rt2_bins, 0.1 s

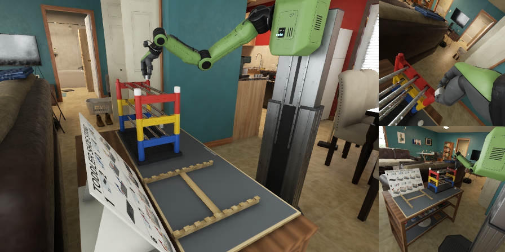R 519 -539 322, 0 0 -100, 8 -100 0, 14, tips 16 31 125, 22 61 126, 3 59 126, -10 41 66. Base. Camera 1041 479 441, -59 -73 -34, -78 62 3

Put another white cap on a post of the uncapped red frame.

0 128 128 127 128 128 128 254 128 128 128 128 128 128 128 128 128 128 128 128 128 128 128
